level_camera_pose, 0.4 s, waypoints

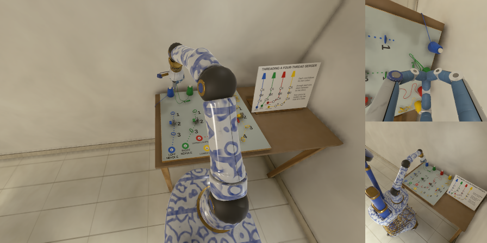R -45 485 688, -8 91 41, 18 -39 90, 0, tips 0 -6 135, 5 4 135, -6 4 135. Base. Head -6 51. Camera 1457, 0 78 62, 100 0 0
R489621422492591541518461590000t500500500i500500500m500500500 B500500500 E500500

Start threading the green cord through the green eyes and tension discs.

R468648415495597522517479596000t500507496i491494493m508496494 E501500
